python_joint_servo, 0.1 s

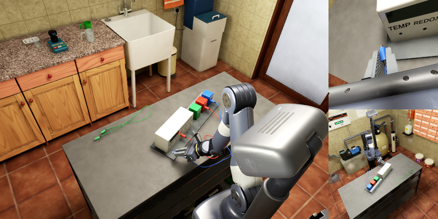R joints 8 41 126 -63 -47 -157, 435 103 923, 57 57 -59, 65 -75 -11, 14. Torso joints 535. Base. Camera -198 502 1929, 65 -32 -69, -43 -90 2
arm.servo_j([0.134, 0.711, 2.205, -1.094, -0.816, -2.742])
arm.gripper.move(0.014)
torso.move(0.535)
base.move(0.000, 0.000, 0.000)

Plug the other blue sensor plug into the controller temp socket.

arm.servo_j([0.150, 0.748, 2.183, -0.971, -0.801, -2.756])
arm.gripper.move(0.000)
